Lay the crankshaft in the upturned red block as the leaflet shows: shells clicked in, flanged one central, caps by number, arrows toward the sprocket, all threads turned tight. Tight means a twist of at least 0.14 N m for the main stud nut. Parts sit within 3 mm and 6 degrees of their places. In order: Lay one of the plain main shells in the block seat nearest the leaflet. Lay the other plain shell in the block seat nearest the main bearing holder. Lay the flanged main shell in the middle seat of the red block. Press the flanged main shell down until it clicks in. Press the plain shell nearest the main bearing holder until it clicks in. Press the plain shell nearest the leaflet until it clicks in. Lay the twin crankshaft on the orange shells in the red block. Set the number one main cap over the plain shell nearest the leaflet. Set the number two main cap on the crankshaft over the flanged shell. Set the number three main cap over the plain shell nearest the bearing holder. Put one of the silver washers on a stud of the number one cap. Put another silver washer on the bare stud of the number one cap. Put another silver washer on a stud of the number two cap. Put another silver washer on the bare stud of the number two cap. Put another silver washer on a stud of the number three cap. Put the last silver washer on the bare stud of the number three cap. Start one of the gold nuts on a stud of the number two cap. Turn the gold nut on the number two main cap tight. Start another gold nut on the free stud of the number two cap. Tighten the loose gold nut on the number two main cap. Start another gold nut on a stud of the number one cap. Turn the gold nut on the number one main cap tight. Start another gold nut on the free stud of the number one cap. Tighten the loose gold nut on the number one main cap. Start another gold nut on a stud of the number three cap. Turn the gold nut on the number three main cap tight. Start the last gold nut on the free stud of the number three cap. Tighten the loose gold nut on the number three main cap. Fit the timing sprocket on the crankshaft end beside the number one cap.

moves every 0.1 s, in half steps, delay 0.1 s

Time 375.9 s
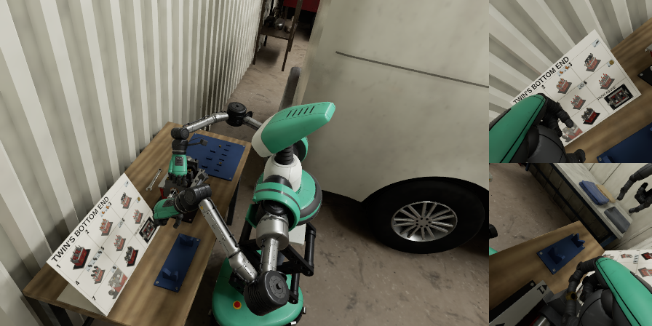C539 R464734488499600502511502401000t516536605i522557607m506543570r490540562l479540556e516689570 L464707413500600500597500476022t515479624i515428625m506457574r490460566l479461560e542692350

R501498502498592501500m500500497r500500497l500500498
R501498502498586501500
R501498502499582503500m500500497r500501498l500501498e520428491
R501498502501580502500e508440481
R503500501500584500500e487488477
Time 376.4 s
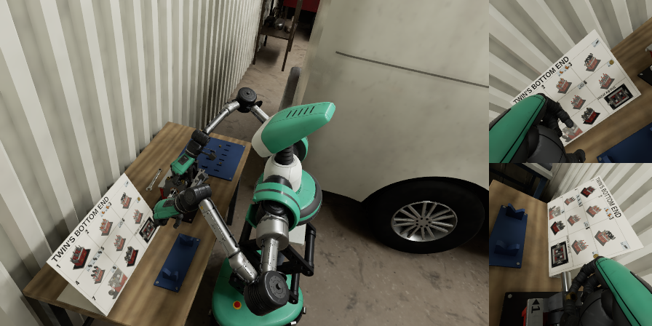C539 R464734488499600501431500428000t517536606i519557607m506543565r491540558l479540553e525671576 L464708413500600500597500476022t515479624i515428625m506457574r490460566l479461560e542692349

R503500501500598500500m500501498r499501499l500501499e470512470
R503498501501610502500
R503498501503616501500
R502498499503618501500m500501500r500501499
R502498499503618501500e457488394
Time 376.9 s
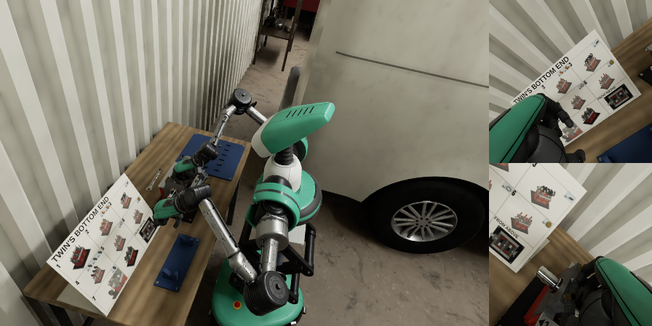C539 R465734488500600500403500524000t518536606i519557607m506544563r490541557l478542551e518668565 L464707413500600500597500476022t515479624i515428625m506457574r490460566l479461560e541693350

R503498501502618499500e467486394
R503498501502618499500
R502498499502618499500
R502498499500618500500e472548431
R502498499499604498500e482534444
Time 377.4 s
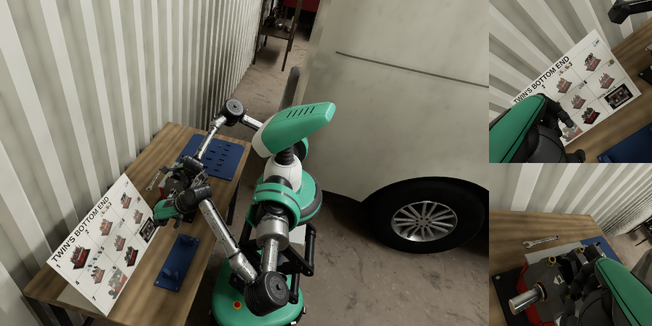C539 R465734488499600500478500598001t518536606i518557607m506545563r490542556l478542551e509669539 L464708412500600500597500476022t515479624i515428625m506457574r490460566l479461560e542692349

R503498501501560497500
R503498501501520497500
hold
R501498502
Rt502510495i502490495
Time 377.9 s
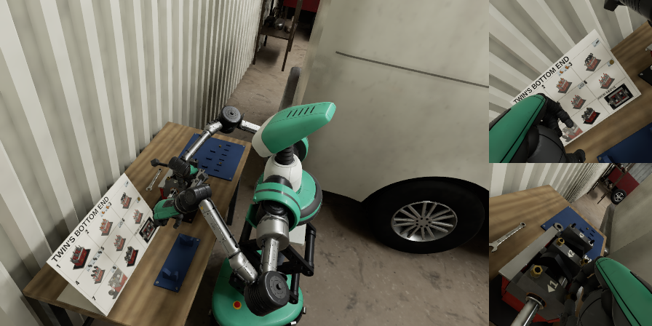C539 R466734488500600500516500599001t518535606i518557607m506545563r490542556l478542551e507674532 L464708413500600500597500476022t515479624i515428625m506457574r490460566l479461560e542692349

R501498502500498500500t500503499i500497499
R500498504500496500500t500499500i500501500
R499498503500492500500t500499500
R499498503500480500500t500499500i500502500e500502509
R499496503499458498500t500498500i500502499e501504526
R499494503499434498500t500497499i499503499e510478535
